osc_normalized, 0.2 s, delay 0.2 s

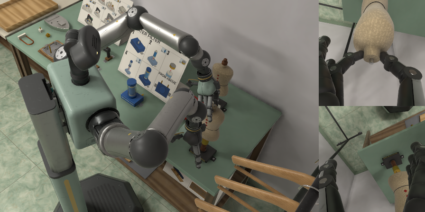R 345 -340 303, 0 1 -100, 0 100 1, 126, tips 0 -75 145, 23 74 147, 0 74 147, -23 74 147. L 540 -221 344, 20 -35 -91, 87 49 0, 23, tips 0 21 145, 23 -77 145, 0 -20 146, -23 -78 145. Base. Camera -139 -916 1381, 34 57 -74, 88 -47 4

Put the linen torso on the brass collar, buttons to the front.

[-0.002, 0.002, 0.001, 0.000, 0.000, 0.000, -1.00, 0.000, 0.000, 0.000, 0.000, 0.000, 0.000, 0.000, 0.000, 0.000, 0.000, 0.000, 0.000, -0.001, -0.001, 0.000, 0.000, 0.000, 0.000, 0.87, 0.000, 0.000, 0.000, 0.000, 0.000, 0.000, 0.000, 0.000, 0.000, 0.000, 0.000, 0.000, 0.000, 0.000, 0.000]
